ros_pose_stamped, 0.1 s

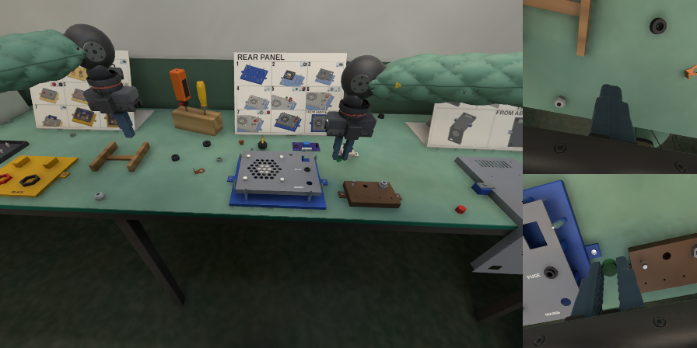R 652 -190 99, -1 0 -100, 0 -100 0, 16. L 660 402 149, 0 0 -100, 0 -100 0, 0. Base. Head 3 41. Camera 144 6 468, 75 4 -66, 5 -100 0
right_pose: {position: {x: 0.6524, y: -0.1898, z: 0.0992}, orientation: {x: 1.000, y: 0.001, z: -0.003, w: 0.002}}
right_gripper: {position: 0.0158}
left_pose: {position: {x: 0.6596, y: 0.4021, z: 0.1487}, orientation: {x: 1.000, y: 0.002, z: 0.000, w: 0.001}}
left_gripper: {position: 0.0000}
base: {forward: 0.0000, left: 0.0000, turn_left: 0.000}
head: {pan: 0.052, tilt: 0.716}

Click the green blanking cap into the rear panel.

right_pose: {position: {x: 0.6751, y: -0.1406, z: 0.0998}, orientation: {x: 1.000, y: 0.001, z: 0.000, w: 0.001}}
right_gripper: {position: 0.0003}
left_pose: {position: {x: 0.6596, y: 0.4023, z: 0.1487}, orientation: {x: 1.000, y: 0.002, z: 0.000, w: 0.001}}
left_gripper: {position: 0.0002}
head: {pan: 0.054, tilt: 0.716}
